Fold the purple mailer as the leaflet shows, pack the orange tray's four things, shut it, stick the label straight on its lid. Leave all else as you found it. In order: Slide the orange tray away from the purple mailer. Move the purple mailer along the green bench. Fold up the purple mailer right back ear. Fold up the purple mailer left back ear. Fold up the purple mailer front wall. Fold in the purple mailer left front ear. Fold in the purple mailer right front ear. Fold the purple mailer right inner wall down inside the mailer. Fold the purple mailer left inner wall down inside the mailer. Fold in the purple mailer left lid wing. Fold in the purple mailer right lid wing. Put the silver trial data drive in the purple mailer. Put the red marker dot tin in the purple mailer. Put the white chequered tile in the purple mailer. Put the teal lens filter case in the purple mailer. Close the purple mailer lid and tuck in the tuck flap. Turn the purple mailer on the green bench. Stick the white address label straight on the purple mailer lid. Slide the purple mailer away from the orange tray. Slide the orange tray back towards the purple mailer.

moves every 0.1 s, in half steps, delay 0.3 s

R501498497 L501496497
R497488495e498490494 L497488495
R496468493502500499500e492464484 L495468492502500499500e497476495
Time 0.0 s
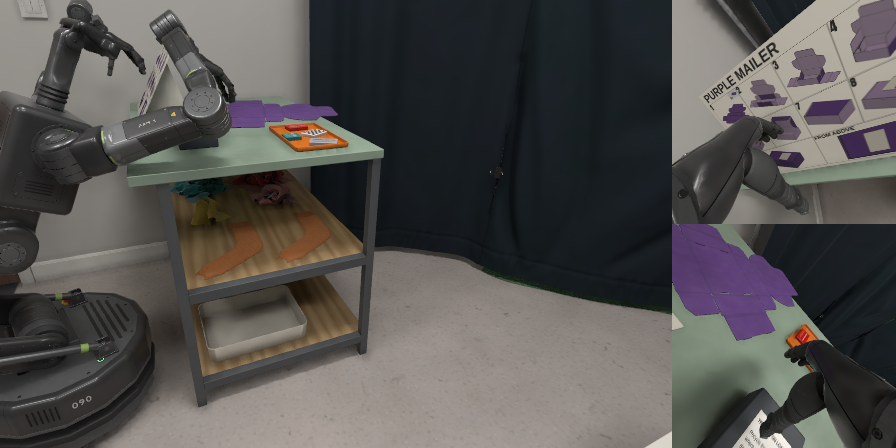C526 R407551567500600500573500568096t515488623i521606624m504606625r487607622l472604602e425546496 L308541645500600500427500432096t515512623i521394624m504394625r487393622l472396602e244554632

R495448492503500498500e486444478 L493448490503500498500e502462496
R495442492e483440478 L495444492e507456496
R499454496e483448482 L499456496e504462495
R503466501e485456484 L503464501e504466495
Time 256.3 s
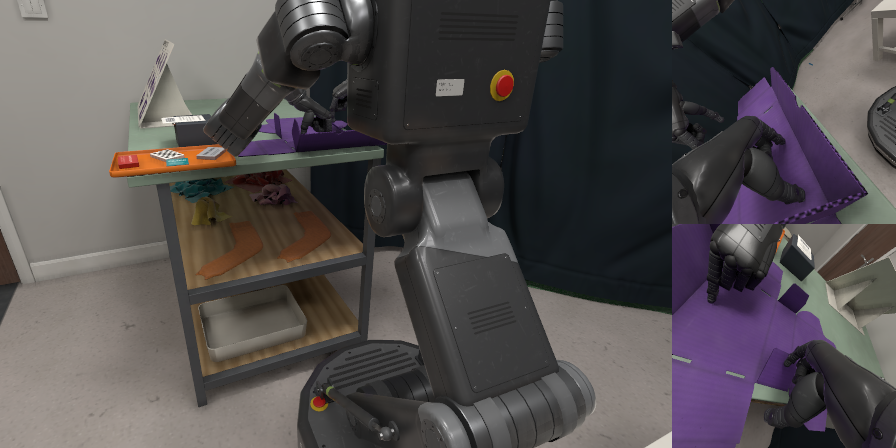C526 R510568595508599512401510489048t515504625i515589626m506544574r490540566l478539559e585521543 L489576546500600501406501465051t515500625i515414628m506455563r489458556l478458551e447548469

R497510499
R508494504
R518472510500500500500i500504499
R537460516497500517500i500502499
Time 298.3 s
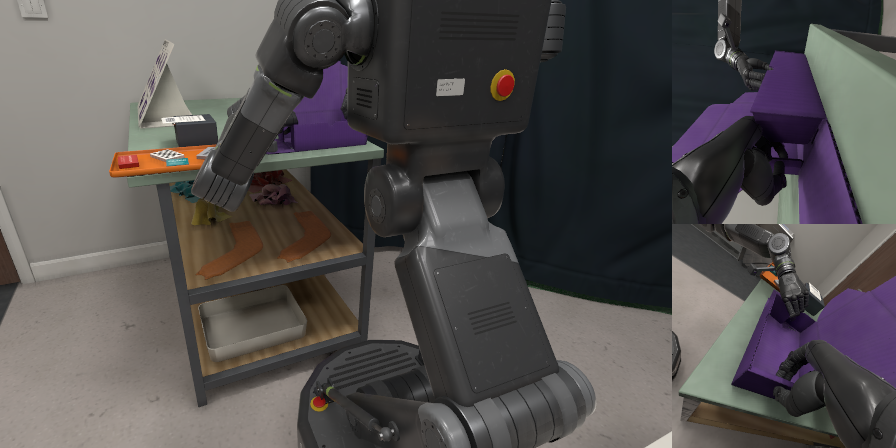C526 R519563571494600499403494476010t515536623i522558623m506562624r490543556l478542551e611512544 L463572555487562577416534458000t508462607i519450608m507454561r490457556l478458551e448566435

R501504502497500502500
hold
R500504500500502500500
R500508500501502497500
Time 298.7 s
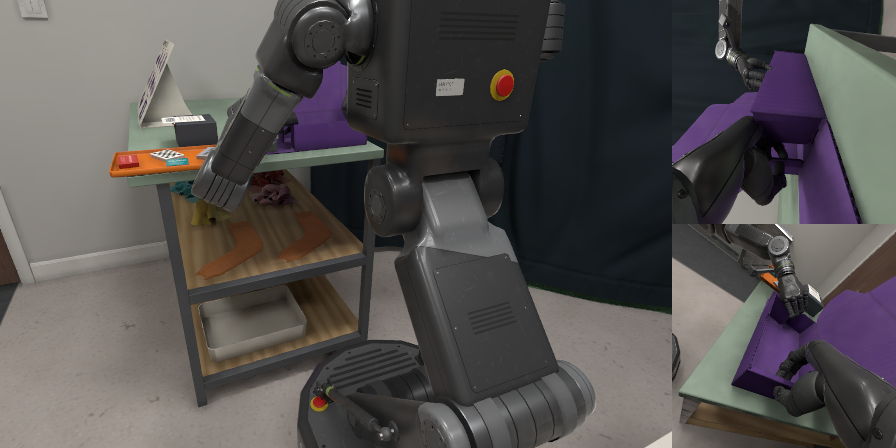C526 R519563571492600499403492475009t515536622i522559624m506562625r490543556l478542551e612512544 L463572555487562577416534458000t508462607i519450608m507454561r490457556l478458551e448567435

R500514500499500496500
R500518500501500494500
R500522500501500494500e495494503
R500524500e495496503
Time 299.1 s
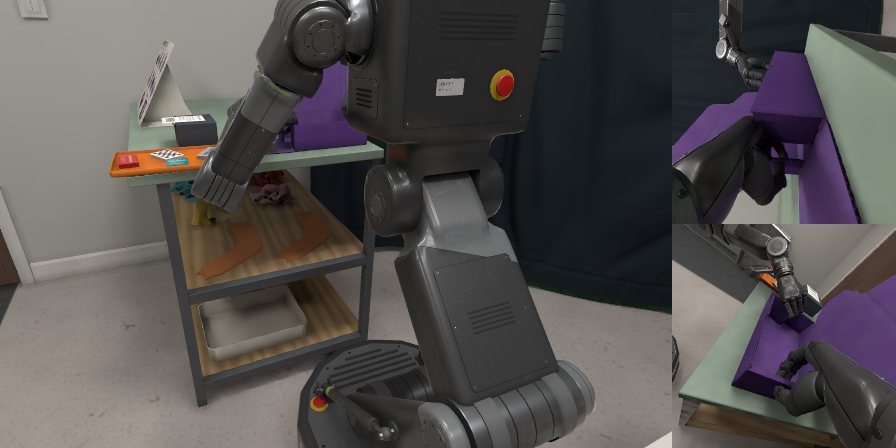C526 R519563571492600498403492476009t515536622i522559624m507562625r490543556l478542551e612512543 L463572555487562577416534458000t508462607i519450608m507454561r490457556l478458551e448567435

Re496504501
hold
hold
hold
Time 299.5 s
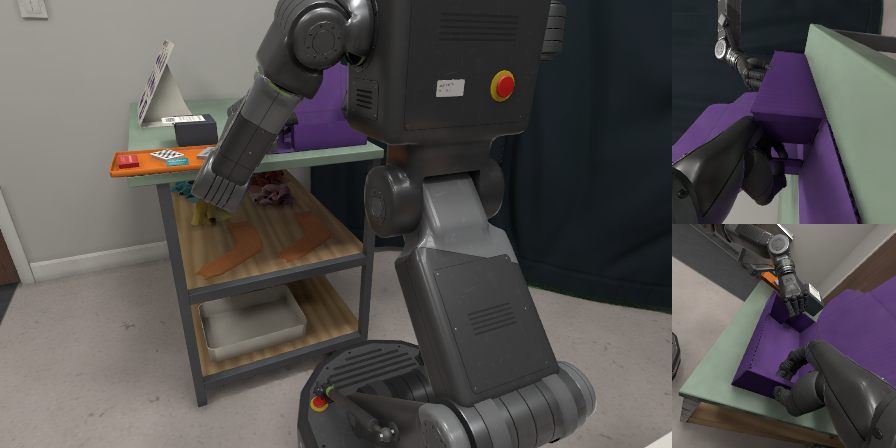C526 R519563571493600499403493476009t515536622i522559624m507562625r490543556l478542551e612511544 L463572555487562577416534458000t508462607i519450608m507454561r490457556l478458551e448567435

R501518502
R501512502497500499500
R501508502498502501500
R501504502498502501500
R501504502498500501500
hold
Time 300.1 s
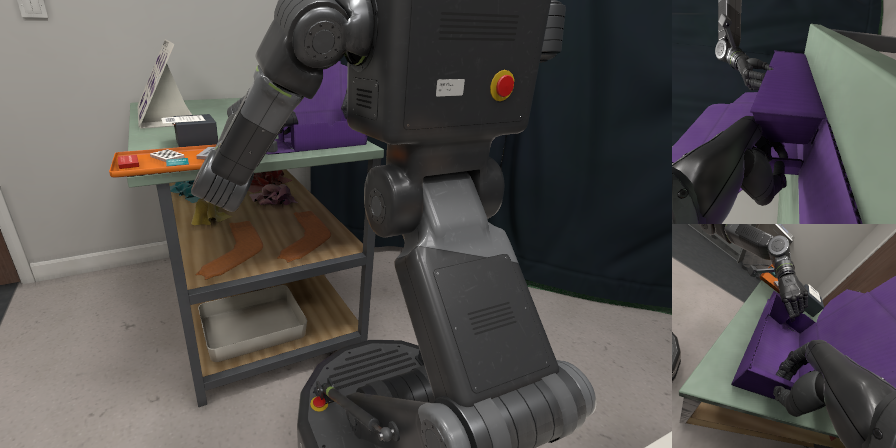C526 R519563571492600499403492476009t515536622i522559624m507562625r490543556l478542551e612511544 L463572555487562577416534458000t508462607i519450608m507454561r490457556l478458551e448567435

R500508500501500497500
R500514500
R498518501501500494500
R498522501500502493500
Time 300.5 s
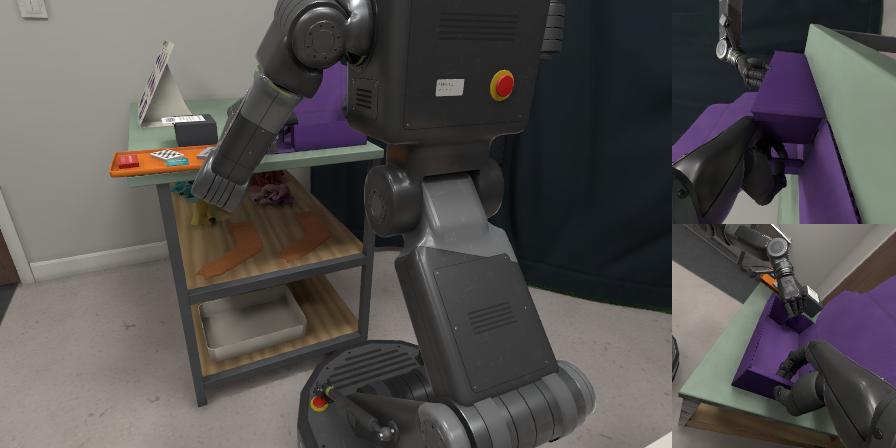C526 R519563571491600498403491476009t515536622i522559624m507562625r490543556l478542551e612512544 L463572555487562577416534458000t508462607i519450608m507454561r490457556l478458551e448567435

R500524500
hold
hold
R501518502499500498500
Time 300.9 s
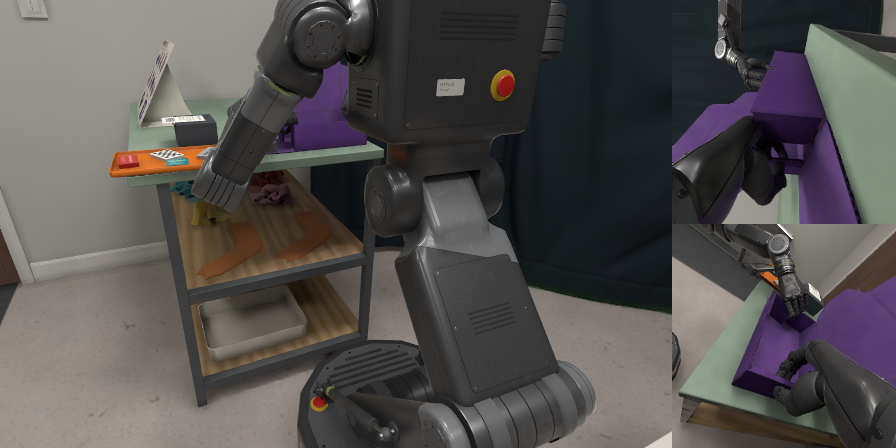C526 R519563571493600499403493476009t515536622i522559624m507562625r490543556l478542551e611511544 L463572555487562577416534458000t508462607i519450608m507454561r490457556l478458551e448567435

R501514502497500499500
R501510502497500502500
R501506502
hold
R500506500
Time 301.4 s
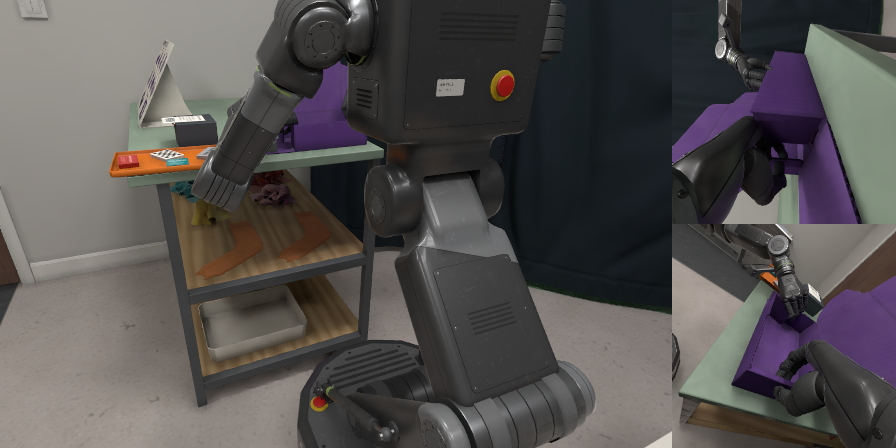C526 R519563571492600499403492476009t515536622i522559624m507562625r490543556l478542551e612511544 L463572555487562577416534458000t508462607i519450608m507454561r490457556l478458551e448567435

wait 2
R497512499500500493500t503521491i500493497m499487494
R494520499503502486500t502517494i500495498m499489495
R494526499503502483500t502514495i500497498m499491496
R496532498504502481500t502512496i500499500m499493498
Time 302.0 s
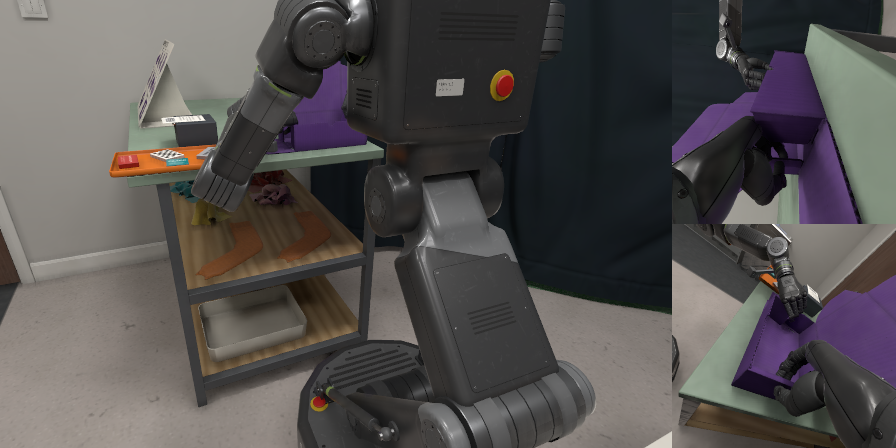C526 R519563571491600498403491476009t515536622i522559624m507562625r490543556l478542551e612512544 L463572555487562577416534458000t508462607i519450608m507454561r490457556l478458551e448567435

R496538498503502479500t502512496m500494498
R497542499501502480500t502511497i500501501m500494499
R498532501501500487500t502511497
R503524501500500493500t503511497m499493498
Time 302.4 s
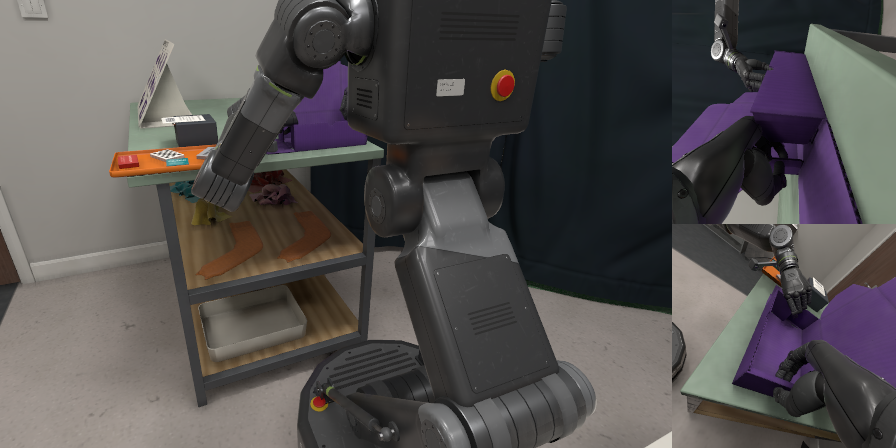C526 R518564571501600501403501477011t515534623i523558623m506562624r490543556l478542551e609509545 L463572555487562577416534458000t508462607i519450608m507454561r490457556l478458551e448567435

Rm499493498
Rt503511497
Rt504515496i500498499m499492498
Rt505525491i499493498m499487496r500500501l500500501
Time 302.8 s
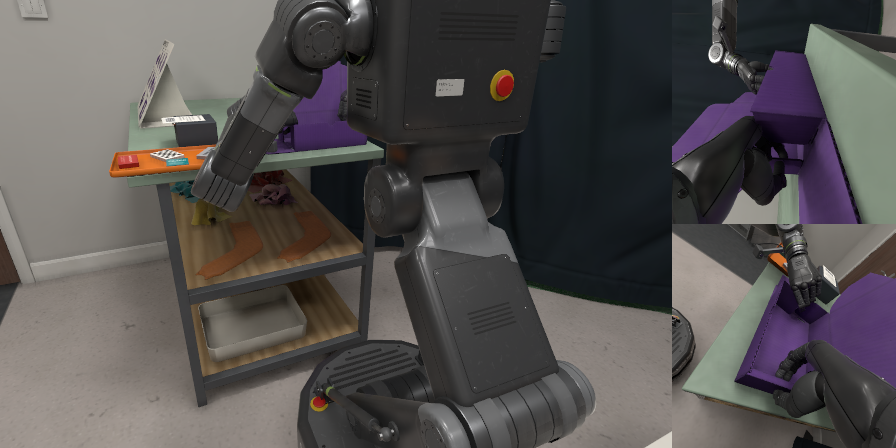C526 R518567571509600503403509477015t514532624i523560624m507564625r490543556l478542551e605508545 L463572555487562577416534458000t508462607i519450608m507454561r490457556l478458551e448567435

Rt506533486i498489496m499483493
hold
Rm498482493r500501499l500500499
R506518501496502505500i499489496
R508516502494502516500t507532485
R508514504494500520500
R508512504494500520500
R507512503493502522500
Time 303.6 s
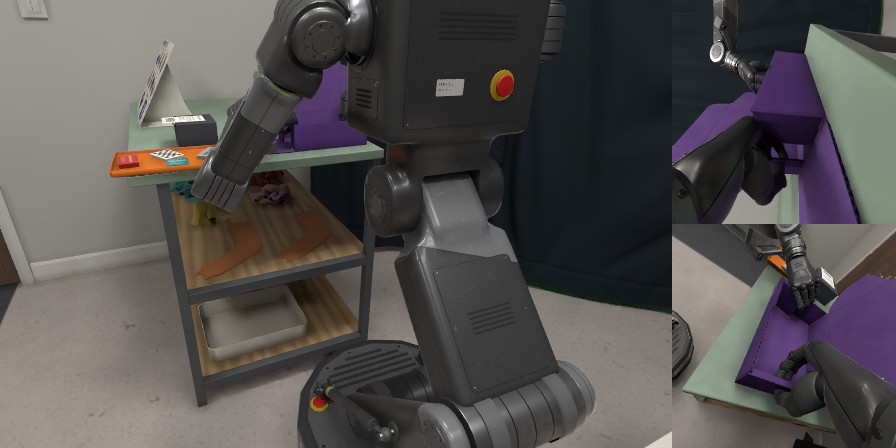C526 R518567571502600501403502477014t513533623i523560624m506565625r490543556l478542551e608510545 L463572555487562577416534458000t508462607i519450608m507454561r490457556l478458551e448567435

R507510503493502522500t507528488i498486495m500480491e527522490
R506508501494500520500
R504506502494500520500
R503506501495500515500t506525489i497484494m497479490
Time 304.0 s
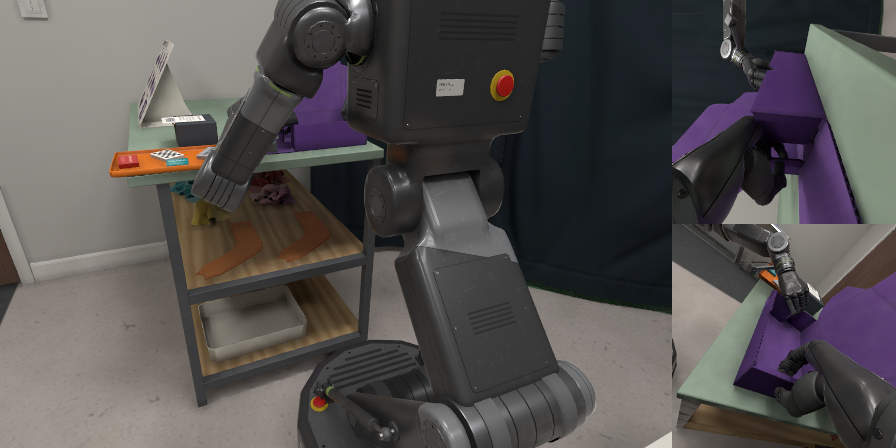C526 R519567571488599497403488477013t513536622i523562625m506565626r490543556l478542551e612515543 L463572555487562577416534458000t508462607i519450608m507454561r490457556l478458551e448567435

hold
hold
hold
hold
